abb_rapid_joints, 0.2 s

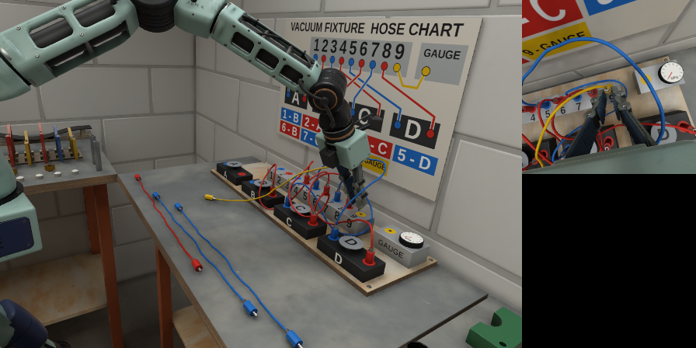R joints 10 56 -35 72 58 41 -52, 693 -325 951, 46 -9 -88, -20 -98 0, 14. Torso joints 386. Base. Camera -4 -705 1287, 66 66 -36, 72 -69 6
MoveAbsJ [9.7,56.0,-35.0,72.1,57.6,41.4,-52.1], vmax, fine, tool0;
g_MoveTo 14.2;
Set_torso [386.0];
Set_base [0.0,0.0,0.0];

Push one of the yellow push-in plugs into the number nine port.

MoveAbsJ [10.2,57.0,-34.6,71.2,57.9,41.2,-52.1], vmax, fine, tool0;
g_MoveTo 0.4;
Set_base [-0.1,0.0,0.0];
